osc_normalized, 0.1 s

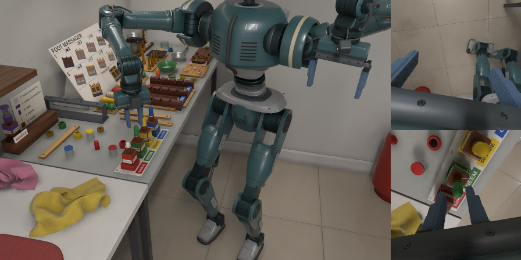R 458 -179 139, 0 -1 -100, -87 49 -1, 30. L 305 397 373, 0 0 -100, 0 -100 0, 110. Base. Camera 1174 567 753, -70 -48 -53, -57 82 1

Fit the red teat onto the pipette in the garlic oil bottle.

[0.029, -0.073, 0.003, 0.000, 0.000, 0.000, 0.45, 0.000, 0.000, 0.000, 0.000, 0.000, 0.000, -1.00, 0.000, 0.000, 0.000]
